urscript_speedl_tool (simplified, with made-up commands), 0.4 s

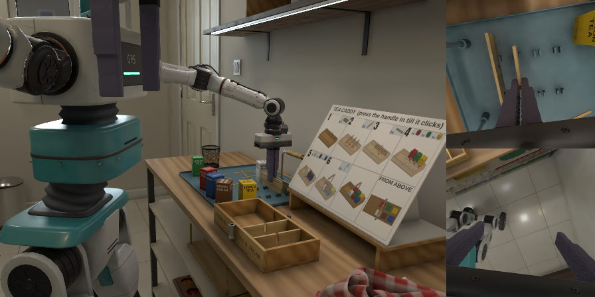R -114 14 455, 0 100 0, -11 0 -99, 128. L 180 372 1213, 0 100 0, -92 0 -39, 4. Base. Camera 432, 0 21 98, 100 -1 0

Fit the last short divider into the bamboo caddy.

right: speedl(in_tool([0.000, 0.000, 0.000, 0.00, 0.00, 0.00]), a=5)
right: rq_move(0)
left: speedl(in_tool([0.008, 0.018, -0.173, 0.00, -0.01, -0.36]), a=5)
left: rq_move(255)
set_base([0.000, 0.000, 0.000])
